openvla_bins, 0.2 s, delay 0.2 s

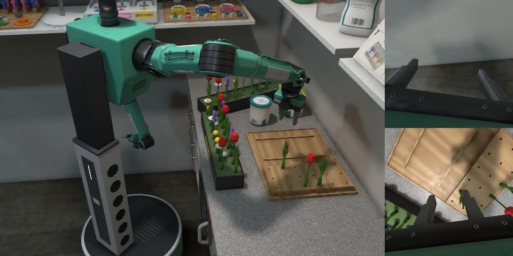R 381 -35 1457, 10 75 65, 77 35 -54, 49. L -376 76 2305, -53 -3 85, 76 43 49, 110. Base. Camera 1939, -2 -83 -56

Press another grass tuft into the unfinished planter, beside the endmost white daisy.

127 148 127 128 128 128 113 128 128 128 128 128 128 255 128 128 128
